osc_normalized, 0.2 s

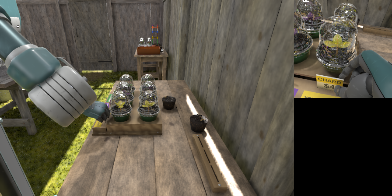R 350 3 72, 31 41 -86, 87 -49 8, 5, tips 15 33 125, 16 61 126, 6 44 71, -10 41 63, -22 40 57. Base. Camera 312 -680 470, 31 85 -43, 94 -35 -1

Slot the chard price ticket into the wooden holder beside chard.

[0.001, 0.000, 0.147, -0.024, 0.013, 0.014, 0.90, 0.000, 0.000, 0.000, 0.000, 0.000, 0.000, 0.000, -0.007, 0.003, 0.000, 0.000, 0.000, 0.001, -0.005, 0.007, 0.000, 0.000, 0.000]
